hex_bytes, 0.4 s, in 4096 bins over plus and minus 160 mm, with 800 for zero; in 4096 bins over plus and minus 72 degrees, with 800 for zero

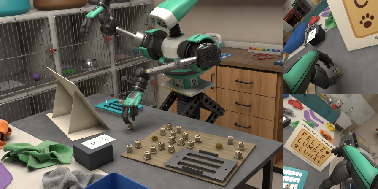R -255 242 1794, 0 100 0, -83 0 -56, 96, tips 15 -12 123, 21 106 124, 4 106 125, -13 107 122, -28 104 102. L -91 617 1492, 1 100 0, 54 0 84, 31, tips 15 -24 124, 24 -70 125, 6 -70 125, -10 -40 66, -21 -39 60. Base. Camera 667, -2 32 95, 100 6 0

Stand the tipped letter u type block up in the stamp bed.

8008008008008008000008008008008008008008008008008008008008008008008107ED8E17FF7FA807D428057A47FC80085A8047FE8667FA8017F27FB7FE8007F2800800800
